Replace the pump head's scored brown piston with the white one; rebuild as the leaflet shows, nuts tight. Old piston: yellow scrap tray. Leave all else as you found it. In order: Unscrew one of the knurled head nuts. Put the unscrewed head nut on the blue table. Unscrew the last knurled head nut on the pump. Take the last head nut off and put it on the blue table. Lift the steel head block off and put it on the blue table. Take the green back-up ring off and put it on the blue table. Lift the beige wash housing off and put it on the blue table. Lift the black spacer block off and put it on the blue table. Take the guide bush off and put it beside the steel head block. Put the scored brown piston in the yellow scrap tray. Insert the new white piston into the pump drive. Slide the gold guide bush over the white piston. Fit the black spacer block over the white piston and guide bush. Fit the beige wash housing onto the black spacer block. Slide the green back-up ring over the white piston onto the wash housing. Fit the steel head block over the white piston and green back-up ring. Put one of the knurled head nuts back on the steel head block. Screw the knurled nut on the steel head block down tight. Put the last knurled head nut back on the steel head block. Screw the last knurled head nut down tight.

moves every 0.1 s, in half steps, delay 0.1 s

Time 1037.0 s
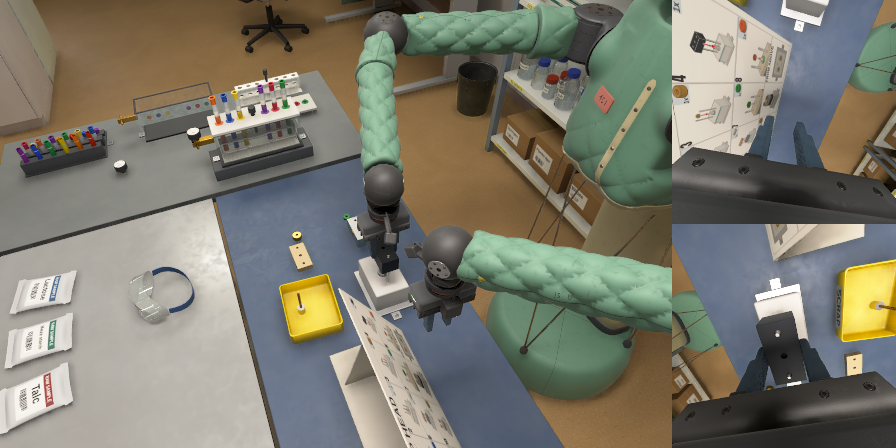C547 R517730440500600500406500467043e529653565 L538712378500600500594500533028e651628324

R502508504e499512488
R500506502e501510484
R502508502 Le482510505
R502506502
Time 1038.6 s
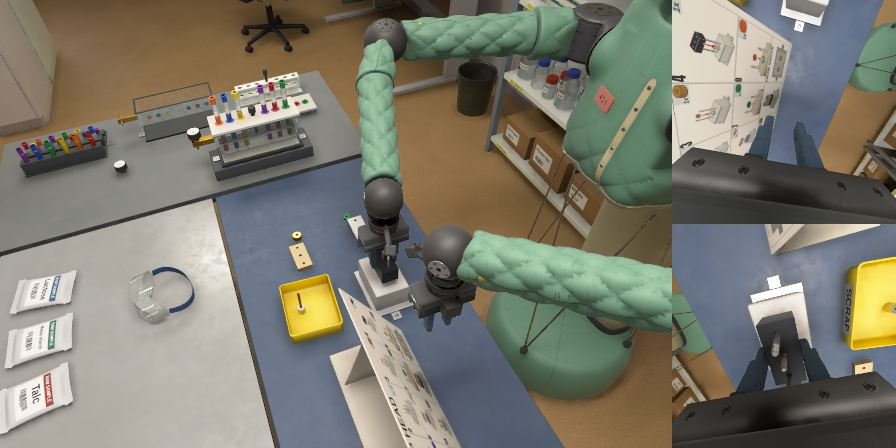C547 R517740441500600500406500467043e529657564 L538712378500600500594500533028e650628324

R502506502
R502506502
R500508504
R502508504
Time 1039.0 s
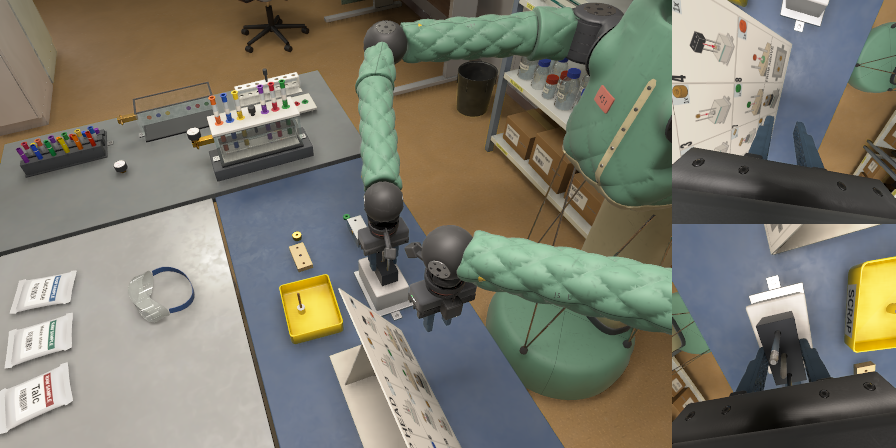C547 R517743440500600500406500467043e529658564 L538712378500600500594500533028e650628324

R502508502
R502504502
hold
hold
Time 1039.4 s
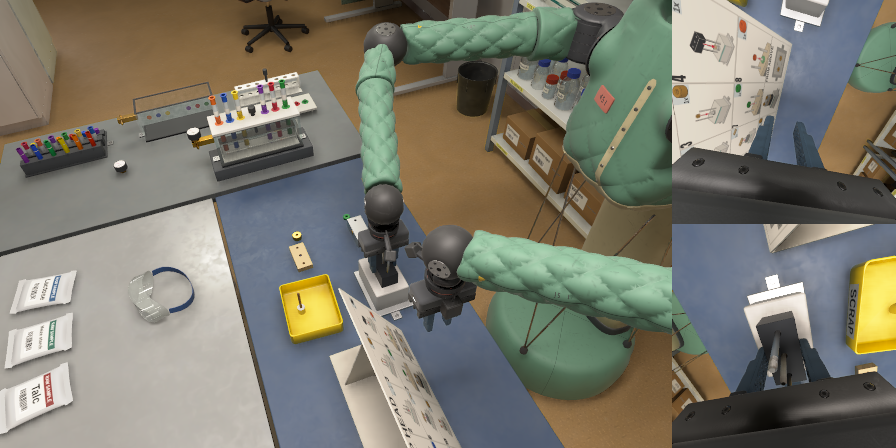C547 R517744440500600500406500467043e529659564 L538712378500600500594500533028e650628324

hold
R500496502500500500500
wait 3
R502494502
hold
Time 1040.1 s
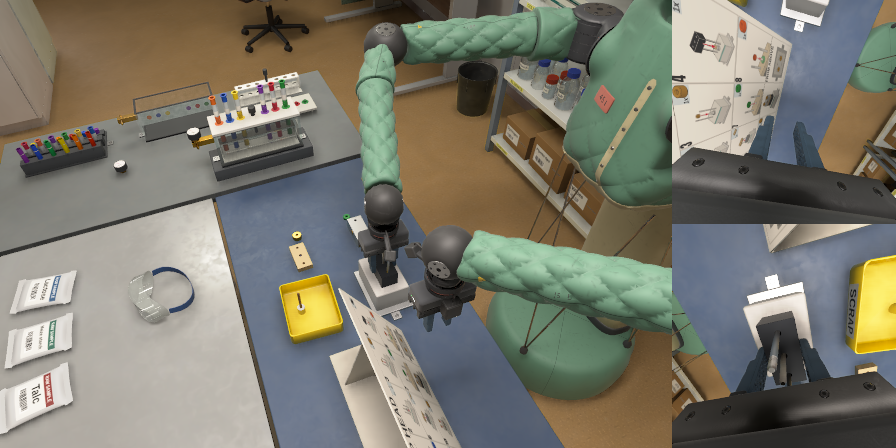C547 R516744440500600500406500467043e529659564 L538712378500600500594500533028e650628324

hold
hold
R502496504500500500514
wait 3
R502496502
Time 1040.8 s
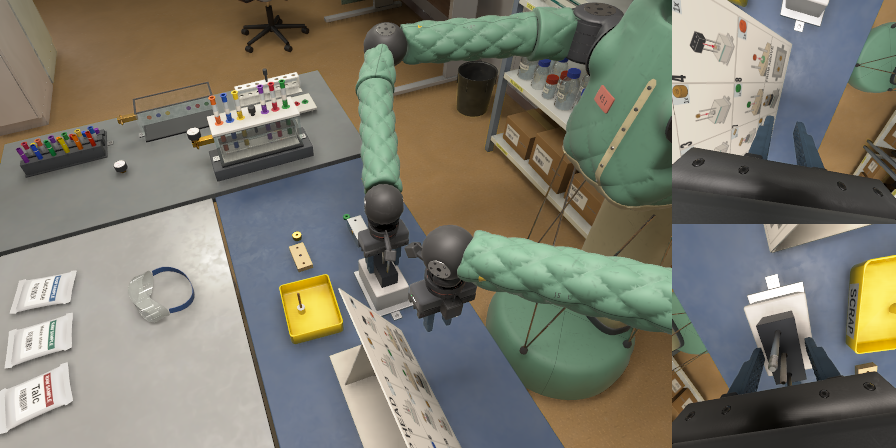C547 R517744441500600500406500467057e529659564 L538712378500600500594500533028e650628324

R502480502
R502456502
R500422502
R500400504e502460498
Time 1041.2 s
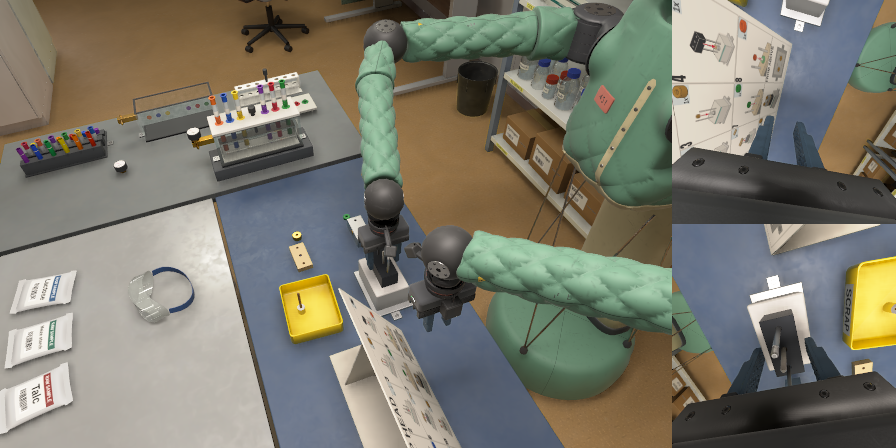C547 R517739440500600500406500467057e529658564 L538712378500600500594500533028e650628324

R490388507e504448502
R477398516e504454506
R446424530
R417456547
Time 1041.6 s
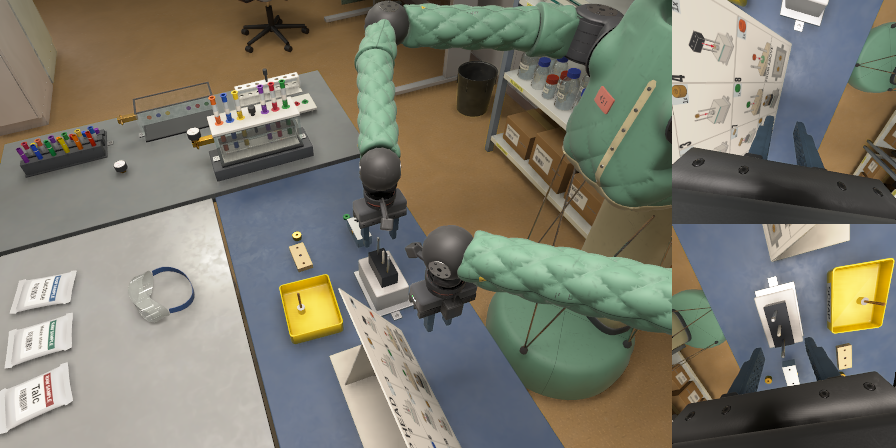C547 R513718442500600500406500467057e529647567 L539712378500600500594500533028e651629324

R404486556
R398494558e499516518
R402500556e499514508
R400504556e498518504
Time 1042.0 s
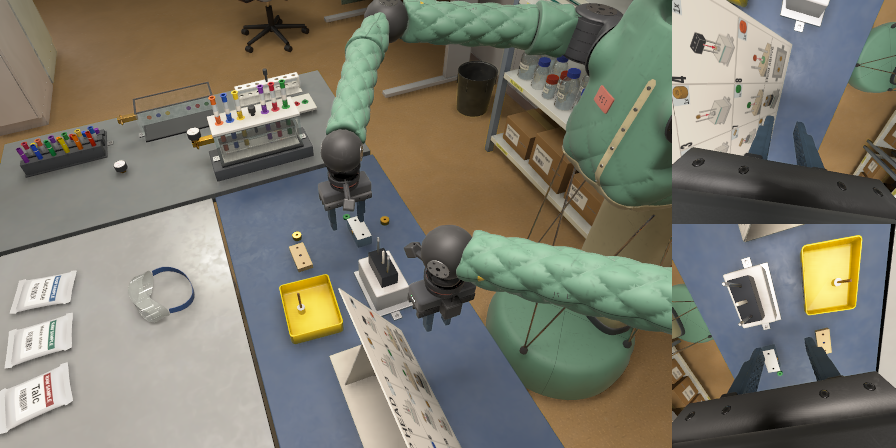C547 R493715453500600500406500467057e530646573 L538712379500600500594500533028e650628324

R406518553e498528500
R410534553e495536490
R417558548e495548486
R429574540e497554482
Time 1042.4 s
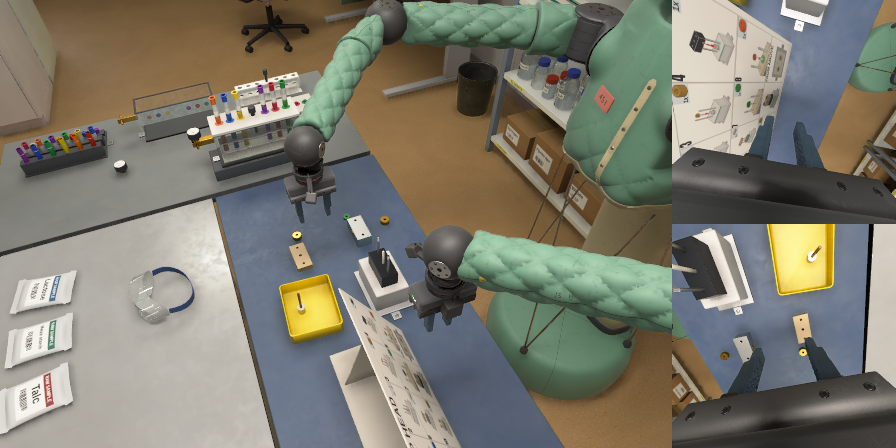C547 R474720463501600500406501467057e530649577 L539712378500600500594500533028e651628324

R444592532e496564478
R462598523e496564472
R479604514e498568468
R491602509e500566468
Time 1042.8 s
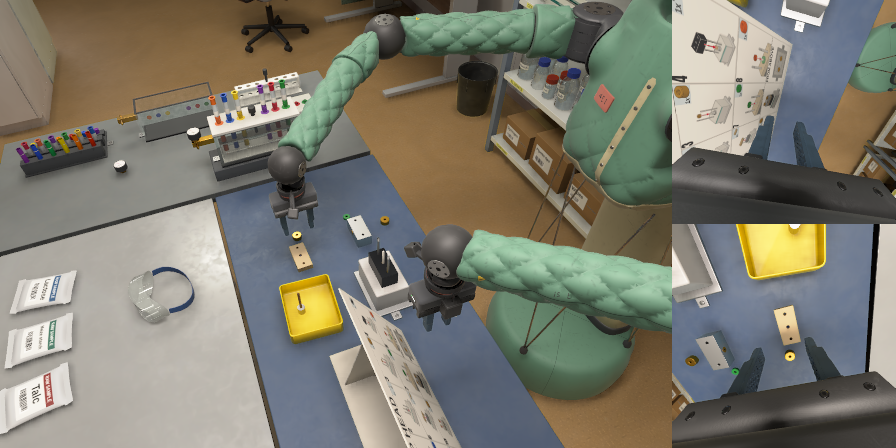C547 R463740469500600500406501467057e529659576 L538712378500600500594500533028e651628324

R496576504
R500556504
R502528502
hold
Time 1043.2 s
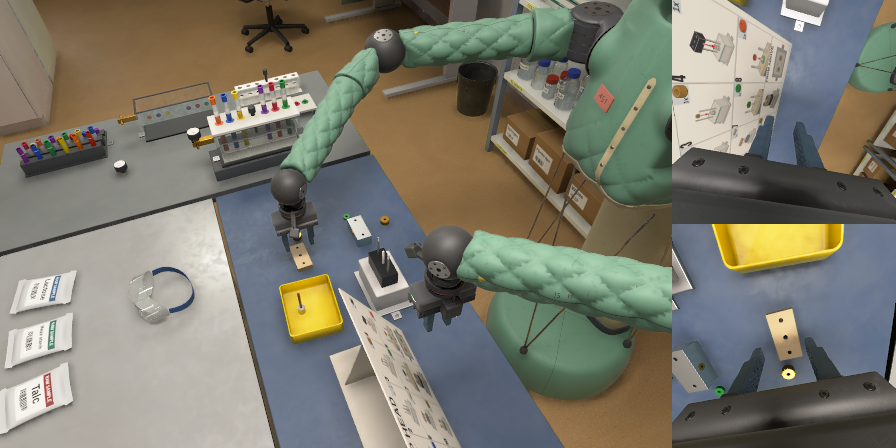C547 R462755469500600501406500467057e529668574 L538712378500600500594500533028e651628324

hold
hold
R498512504498498500500
R496530504498496500500
R498544504
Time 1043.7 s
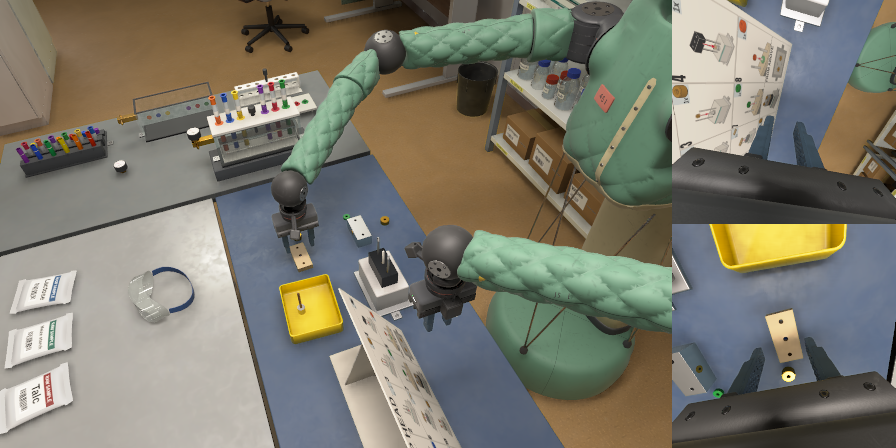C547 R461756469500600500406500466057e529670574 L538712378500600500594500533028e651628324

R500544502500498500500e499534464
R500538502
R500524502
R502508502
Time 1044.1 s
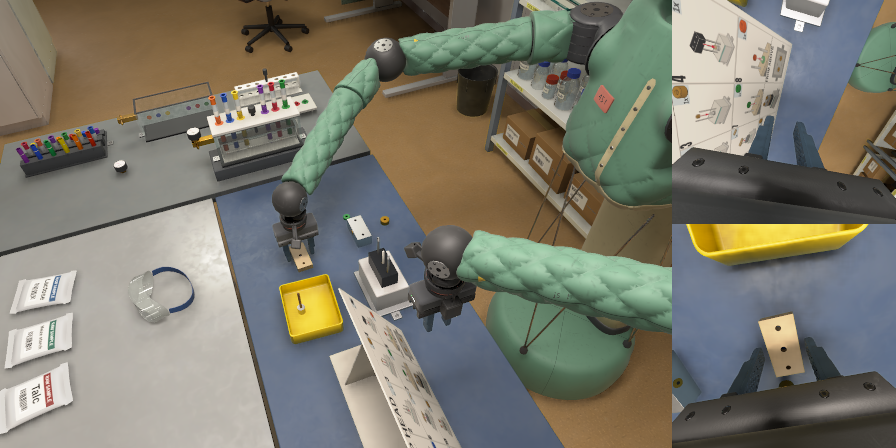C547 R461766470500600500406500465057e529675572 L538712378500600500594500533028e651628324

R504502502
hold
hold
R500496502500500500475
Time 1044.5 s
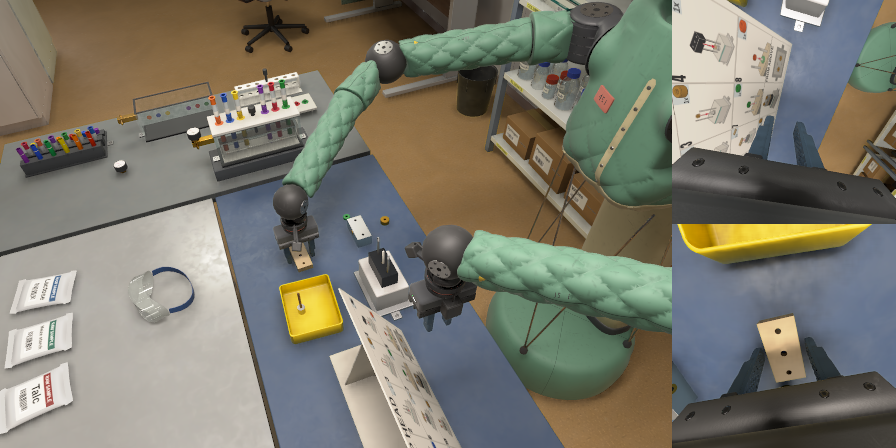C547 R461768470500600500406500465057e529676572 L538712378500600500594500533028e651628324

hold
hold
hold
hold
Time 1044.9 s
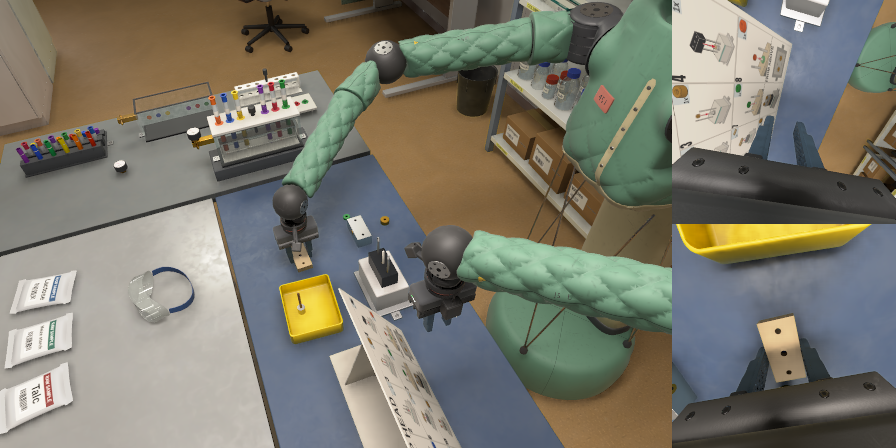C547 R461768469500600500406500465042e529676571 L538712378500600500594500533028e651628324

hold
R502494502
R502482502
R502466502
R502438504
R502416504e495468488
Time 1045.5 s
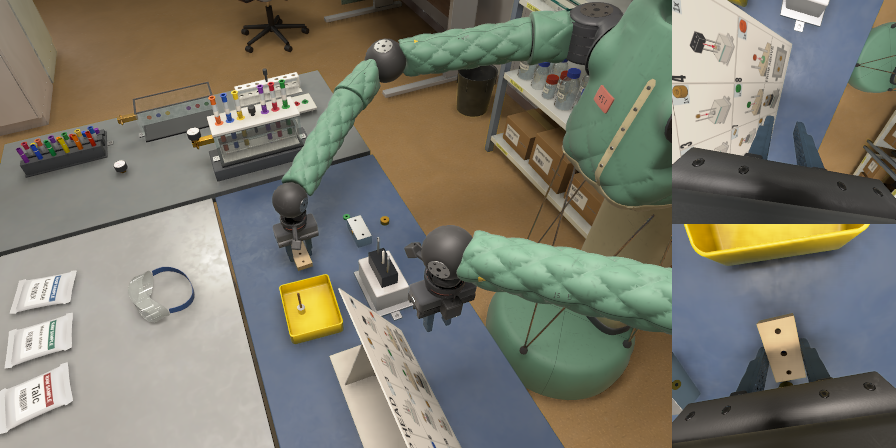C547 R461765469500600500406500465042e529674572 L538712378500600500594500533028e651628324

R502396502e497452492
R506390500500502500500
R514388497
R523390490e499458488
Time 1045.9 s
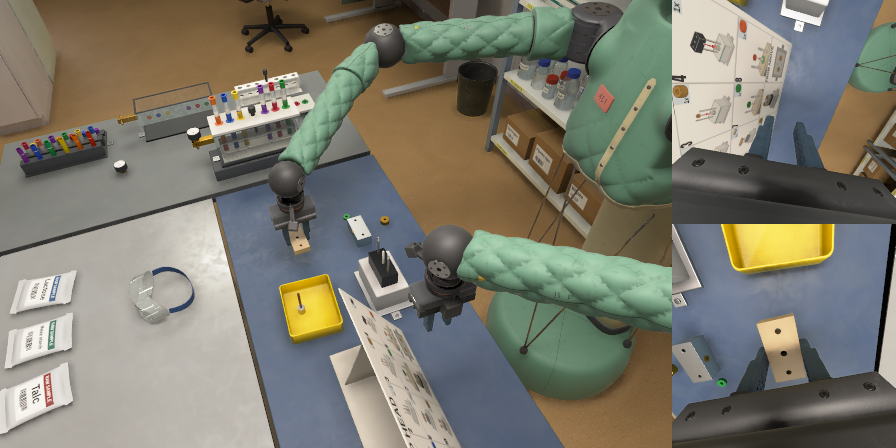C547 R461746469500600500406500465042e529664575 L538711378500600500594500533028e651628324

R535394483e501456490
R548400478e501460488
R566416471e501466486
R579436464e500476480
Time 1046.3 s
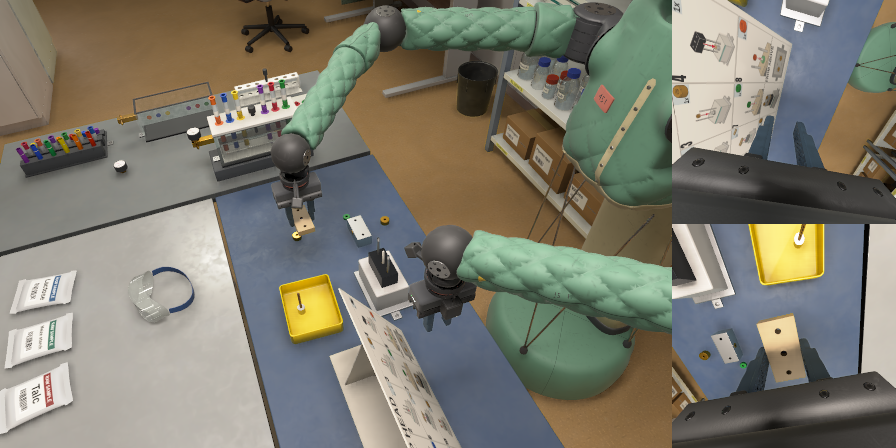C547 R469723465500600500406500466042e530651577 L538712378500600500594500533028e651628324

R587452455e500484476
R595468453500502498500e498492468
R599484452e497496464
R601494452e497502462
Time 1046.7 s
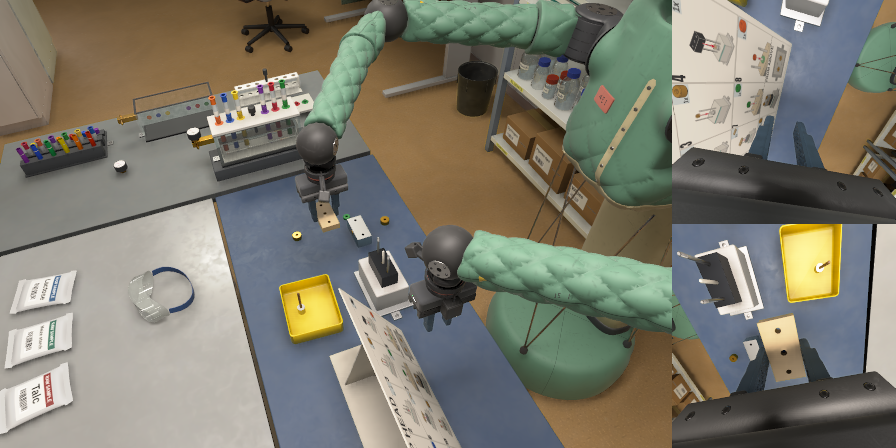C547 R487714456500600500406500466042e530646575 L538712378500600500594500533028e651628324

R600500450500500500500e497506458
R597500452e497508456
R591510457e497512456
R579524464e497520458
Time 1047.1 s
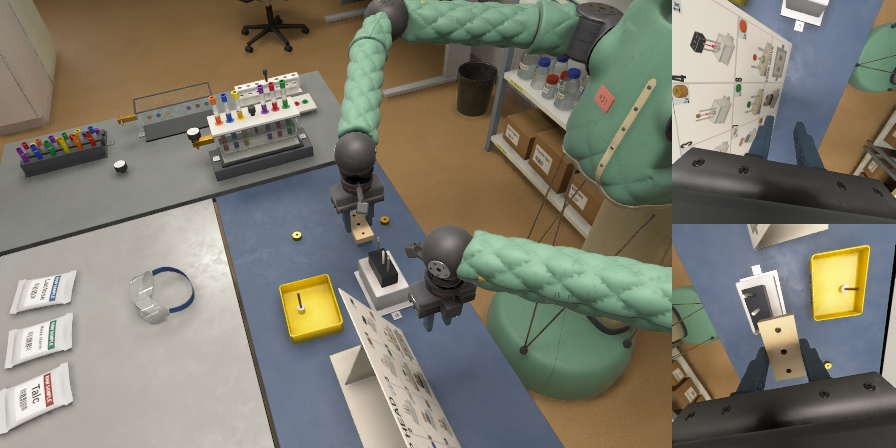C547 R505714447500600500406500467042e530645571 L538712378500600500594500533028e650628324

R552534476e497522466
R527536488
R510524499
hold
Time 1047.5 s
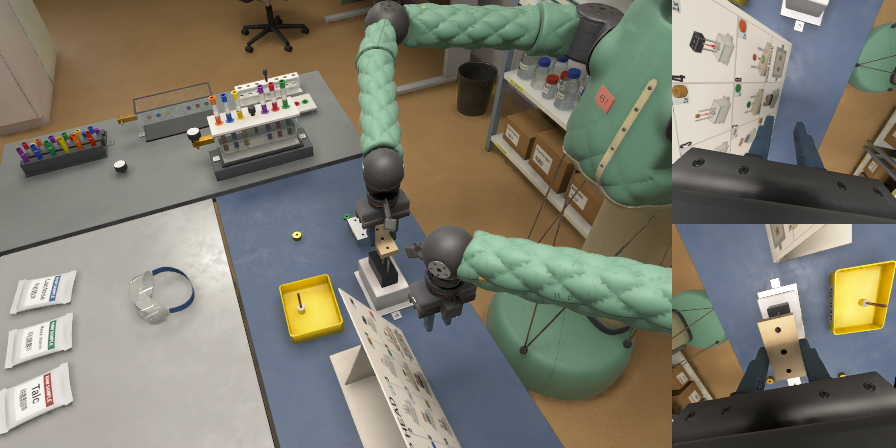C547 R517722441500600500406500467042e529648566 L538712378500600500594500533028e650628324

hold
hold
hold
hold
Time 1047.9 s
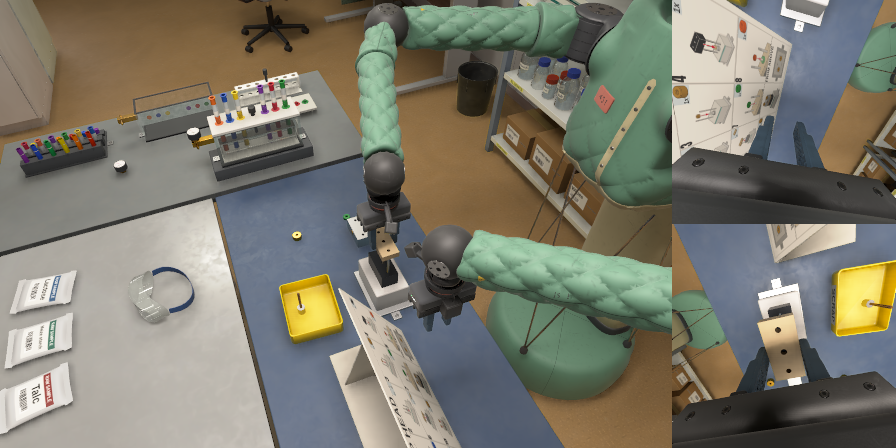C547 R517722441500600500406500467042e529648566 L538712378500600500594500533028e650628324

hold
R500498502498502500500
R500500502496502500500
R500504502
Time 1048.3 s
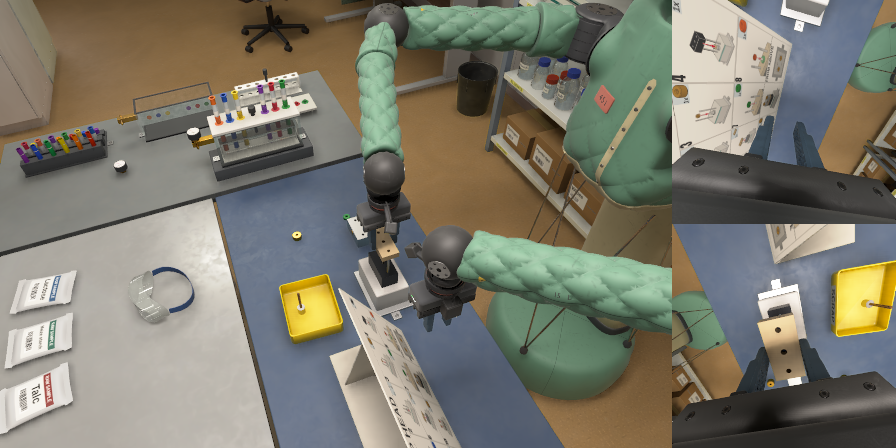C547 R517723441500600500406500467042e529648566 L538712378500600500594500533028e650628324

R502506504
R502508502
R502510502
R502508502
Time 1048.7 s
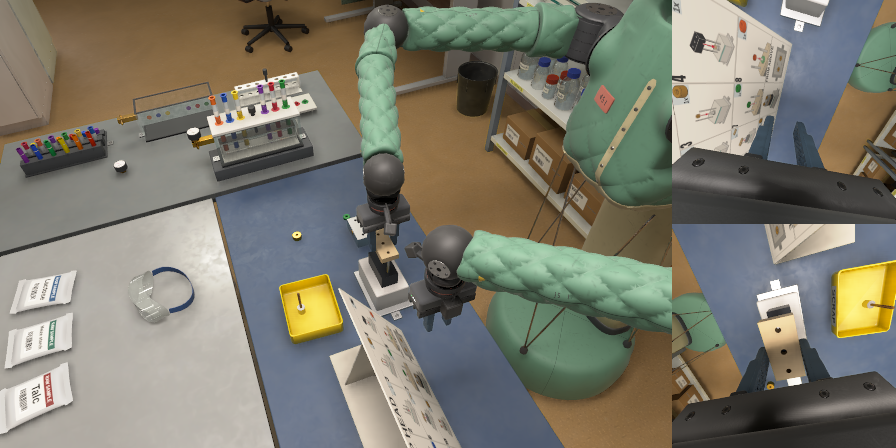C547 R516724441500600499405500467042e529649567 L538712378500600500594500533028e650628324

R502506504
R500502504
R498498502
hold
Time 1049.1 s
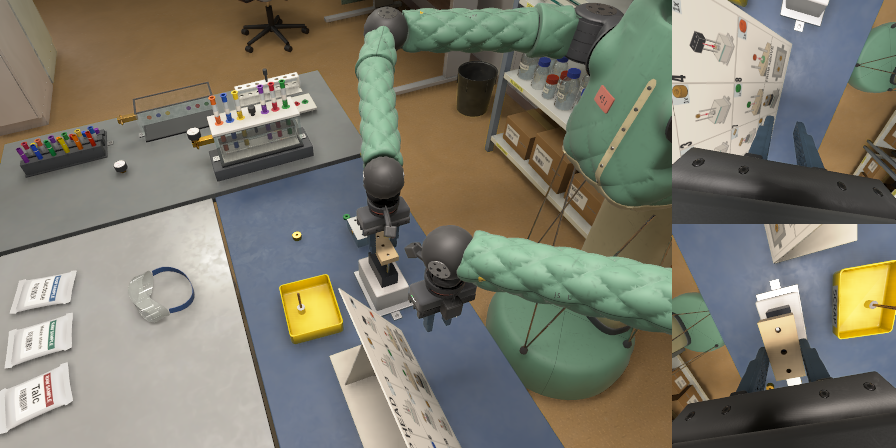C547 R516726441500600499406500467042e529651567 L538712378500600500594500533028e650628324

R500496498
R502496498498500500500
R504498500
R506498504
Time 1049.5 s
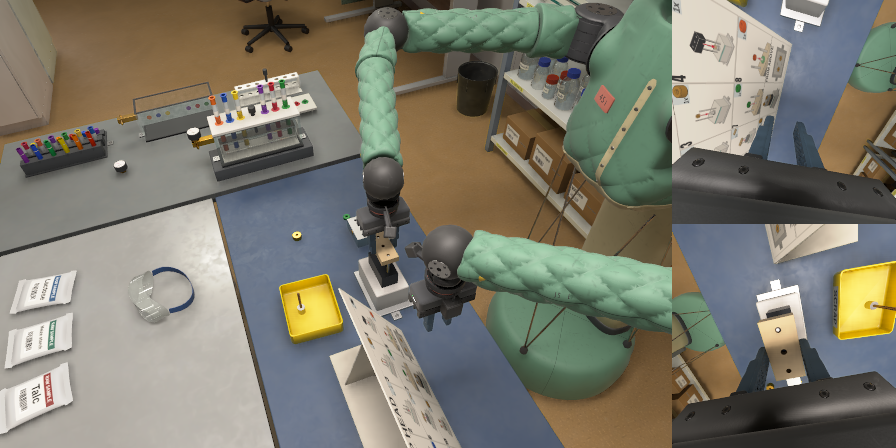C547 R516726440501600499406500467042e529651566 L538712378500600500594500533028e650628324

R506498506
R503496508
R501496508
R498496506
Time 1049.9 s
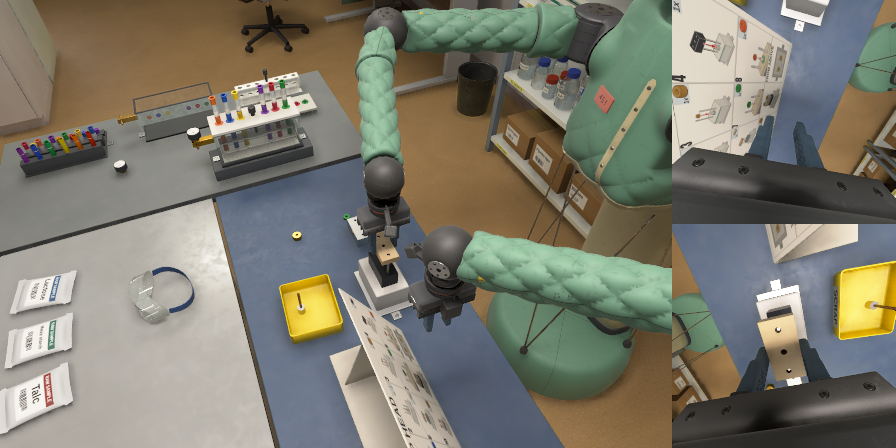C547 R517726441500600498406500467042e529651567 L538712378500600500594500533028e651628324

R496496502
hold
R500498502
R502500502
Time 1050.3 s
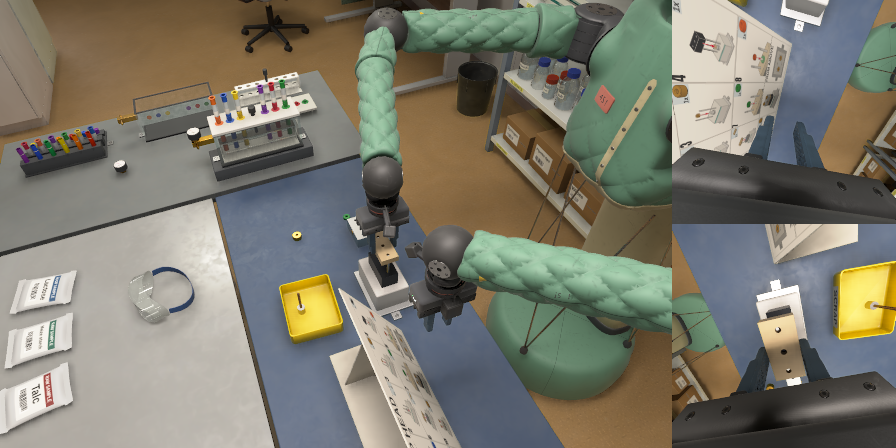C547 R516726441501600498406500467042e529651567 L538712378500600500594500533028e650628324

R502504502
R502508502
R502510502
R502508502
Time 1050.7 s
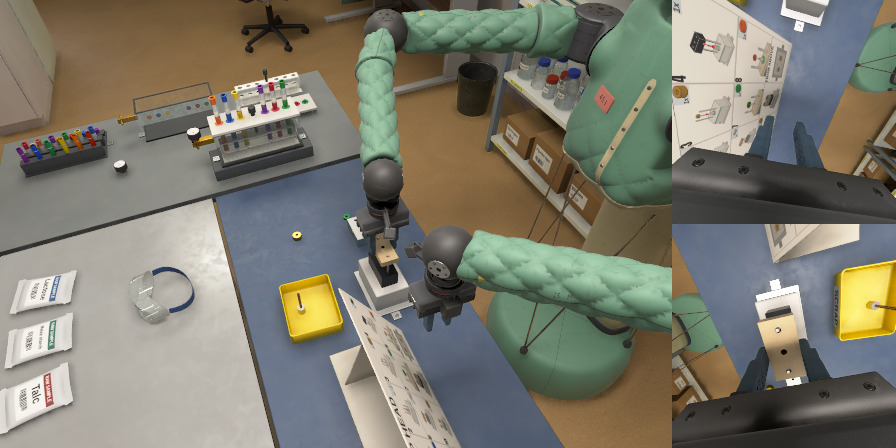C547 R516728441500600498406500467042e529652567 L538712378500600500594500533028e650628324

R502508502
R502510502
R502510502
R502510502e499512486
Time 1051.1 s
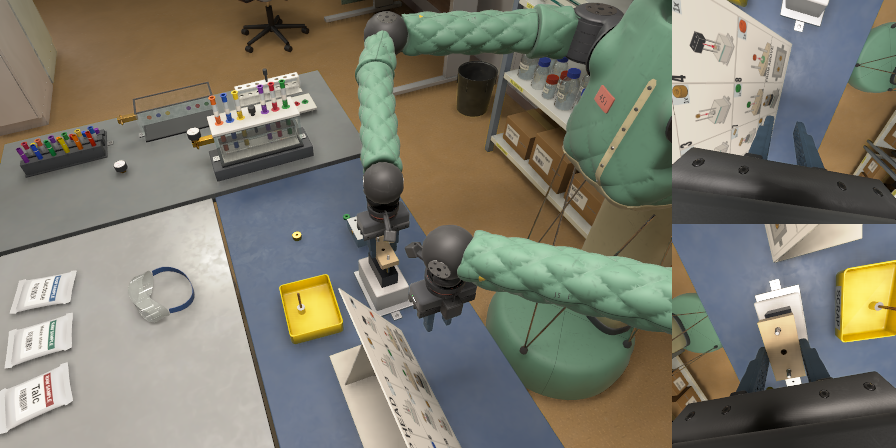C547 R516730441500600498406500467042e529653567 L538712378500600500594500533028e650628324

R500510504e499512488
R500512504e499514486
R502512504e499518486
R502510502e499516486
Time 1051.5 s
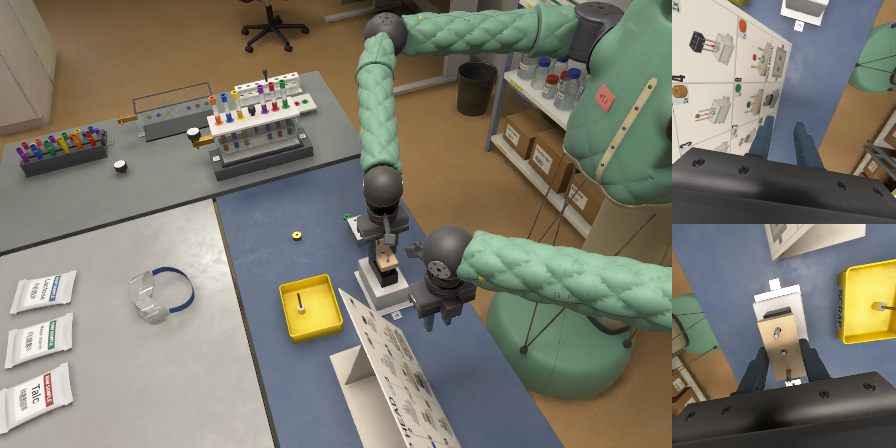C547 R516733441501600498406500467042e529654566 L538712378500600500594500533028e650627324

R502510502e501516486
R502512502
R502510502
R500506502
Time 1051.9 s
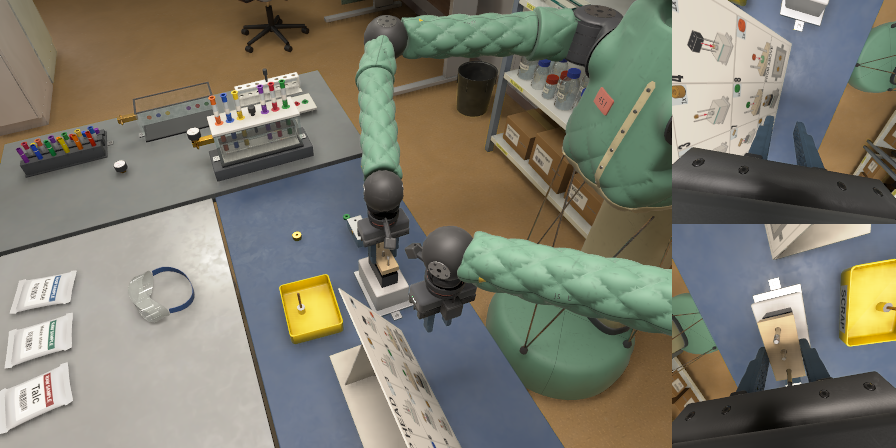C547 R516736441500600498406500467042e529656566 L538712378500600500594500533028e651629324

R500510504
R502510504
R502510502
R502510502
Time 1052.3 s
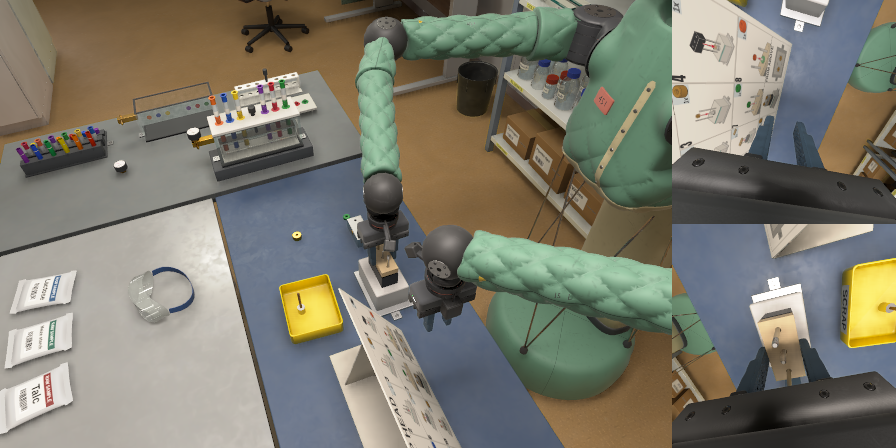C547 R516738441500600498406500467042e529657566 L538712378500600500594500533028e651629324

hold
hold
R502496502
hold
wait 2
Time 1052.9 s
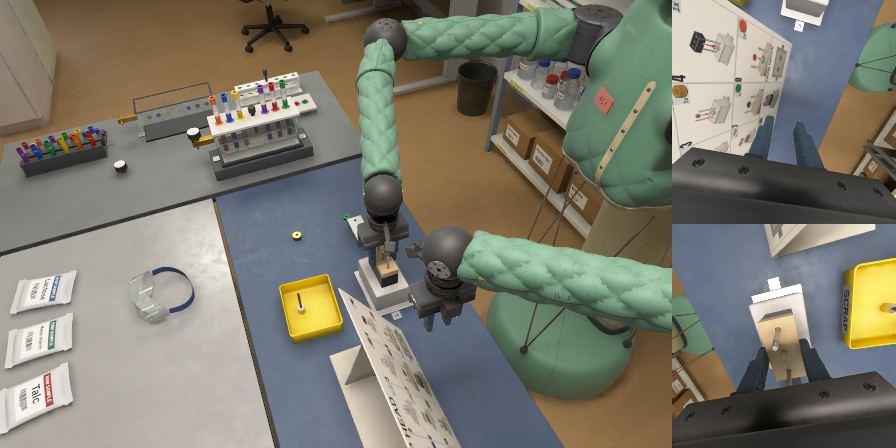C547 R517738441501600498406500467042e529657566 L538712378500600500594500533028e651629324

R502496504500500500512
hold
hold
hold
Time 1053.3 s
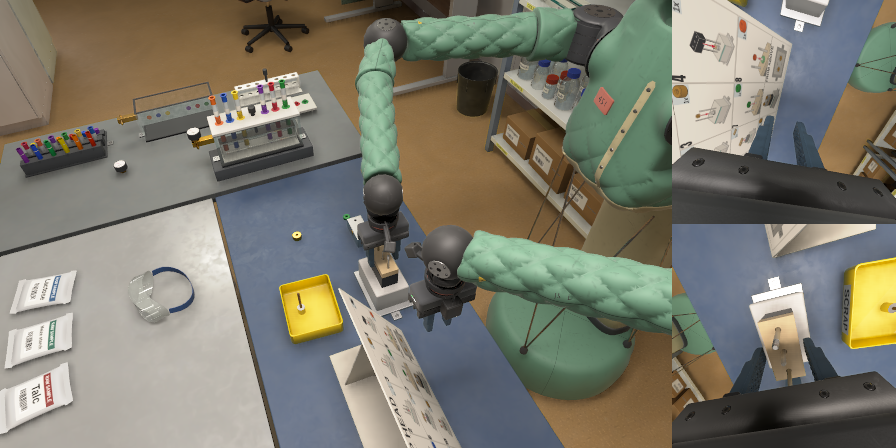C547 R517738441501600498406500467054e529657566 L538712378500600500594500533028e651629324

R500490502
R500472502
R500444502
R502412502e502464494
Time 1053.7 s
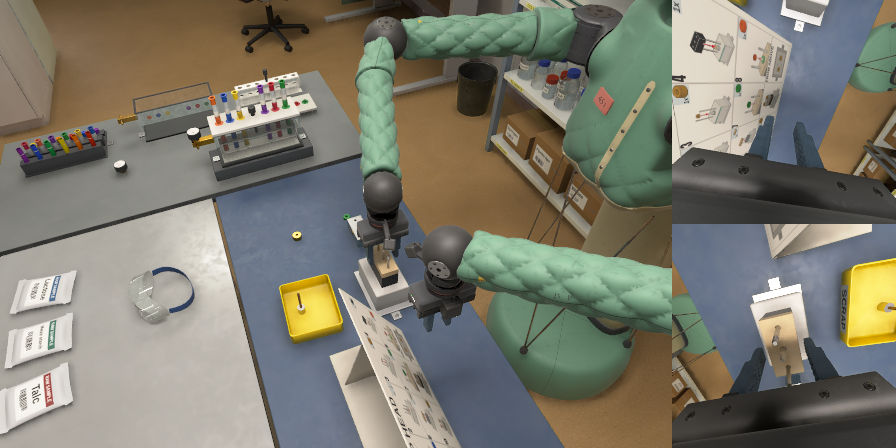C547 R516733441501600498406500467054e529655566 L538712378500600500594500533028e651629324

R497400516e504454506
R487408545
R476440580
R468464601
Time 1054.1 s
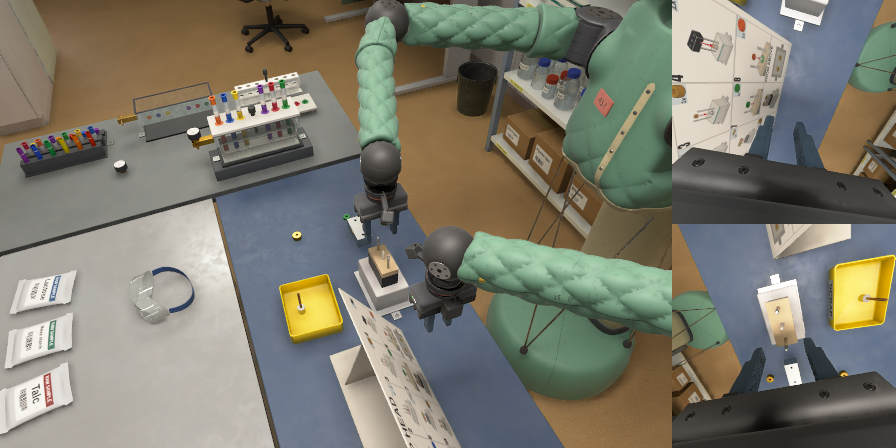C547 R515718446500600498406500467054e530647571 L539712378500600500594500533028e651630324

R463486615e509502586
R465498613502500500500e513502585
R463498613e514504583
R465504613e518514583
